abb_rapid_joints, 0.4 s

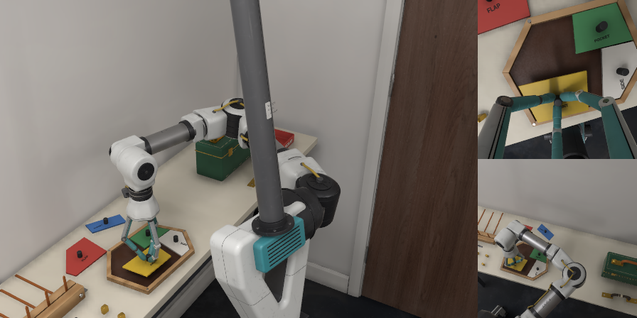R joints 109 22 -92 107 -83 89 30, 444 38 853, 1 -1 -100, -58 -82 0, 9, tips 0 -10 199, 10 6 199, -10 6 199. Torso joints 209. Base. Camera -560 722 1861, 60 -62 -51, -72 -69 0
MoveAbsJ [109.3,21.7,-92.1,107.0,-82.6,89.3,30.4], vmax, fine, tool0;
g_MoveTo 8.9;
Set_thumb [0.0,-9.7,198.8];
Set_index [9.9,5.6,199.4];
Set_middle [-10.1,5.6,198.9];
Set_torso [208.7];
Set_base [0.0,0.0,0.0];

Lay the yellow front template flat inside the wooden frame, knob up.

MoveAbsJ [108.6,20.3,-92.6,107.7,-83.1,88.1,31.7], vmax, fine, tool0;
g_MoveTo 0.0;
Set_thumb [0.0,-1.2,195.8];
Set_index [-2.3,-2.0,194.4];
Set_middle [1.9,0.6,194.9];
Set_base [0.0,-0.1,0.0];
